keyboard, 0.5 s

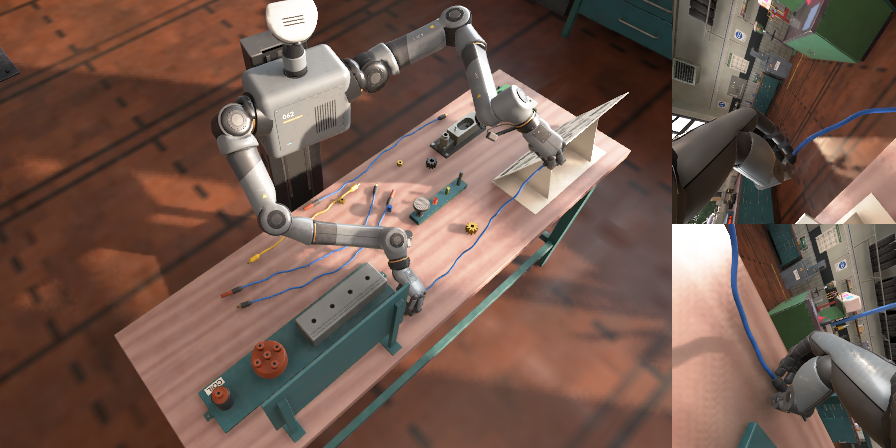R 174 1403 621, -22 88 -42, 72 -14 -68, 21, tips 13 23 124, 25 61 125, 6 60 125, -13 40 67. L 561 1076 910, 45 88 17, -58 14 80, 9, tips 14 -31 123, 24 -58 125, 6 -55 124, -14 -43 56. Base. Camera 2282, -2 83 55, 100 3 0

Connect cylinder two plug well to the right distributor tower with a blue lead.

R> x21 thumb 0 10 -3 index -1 -7 -1 middle 0 -6 -2 ring 0 0 -1 L> x9
